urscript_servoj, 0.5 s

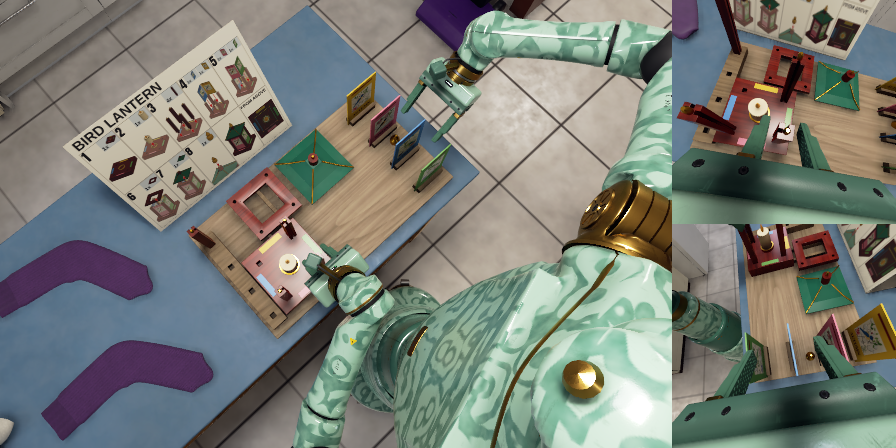R joints 0 81 -22 98 136 -68 -65, 353 -397 1057, 15 60 -79, 97 -24 0, 80. L joints 30 10 -72 109 30 -106 94, 385 -38 1023, 62 -16 -77, -25 -97 0, 39. Torso joints 512. Base. Camera 278 56 1938, 12 -19 -98, -84 -54 0
servoj([0.0068, 1.4073, -0.3824, 1.7026, 2.3819, -1.1823, -1.1340]) # right
rq_move(71) # right
servoj([0.5302, 0.1827, -1.2546, 1.9087, 0.5251, -1.8487, 1.6410]) # left
rq_move(166) # left
set_torso([0.512])
set_base([0.000, 0.000, 0.0000])

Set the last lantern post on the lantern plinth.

servoj([0.0056, 1.4107, -0.3812, 1.7049, 2.3845, -1.1812, -1.1339]) # right
servoj([0.5326, 0.1806, -1.2496, 1.9411, 0.5526, -1.8986, 1.6580]) # left
rq_move(157) # left
set_torso([0.511])
set_base([0.000, 0.000, 0.0002])
